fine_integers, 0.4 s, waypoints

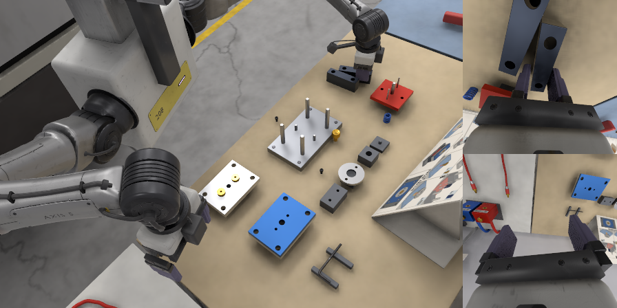R 388 -409 370, 0 0 -100, 0 100 0, 94. L 512 398 35, 0 0 -100, -4 100 0, 32. Base. Camera 650 -594 967, -35 49 -80, 90 40 -15
38755,-40853,36995,8,-31413,-4,9400,51242,39758,3491,633,-31393,40,3244,0,0,0

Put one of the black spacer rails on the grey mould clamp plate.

38756,-40853,36998,8,-31414,-5,9400,51242,39758,3506,630,-31393,41,1780,1,-3,-4
